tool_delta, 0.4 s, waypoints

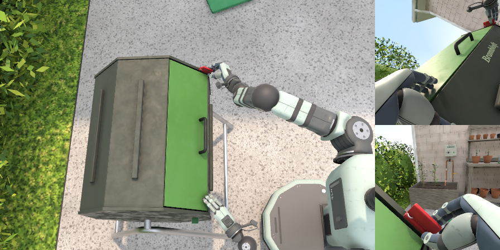R -38 1372 745, -77 58 26, 20 -17 97, 15, tips 13 24 104, 18 52 106, 4 52 106, -11 49 103. L -40 1414 177, -56 62 55, 34 78 -53, 81, tips 13 10 103, 18 -90 104, 3 -90 105, -10 -91 102. Camera 2286, -9 94 34, 99 10 0

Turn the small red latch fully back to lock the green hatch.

R505485498500501548495t500506500i500501499m500500500r500493499 L498501502499500499500t500500500i500501500m500500500r498506502
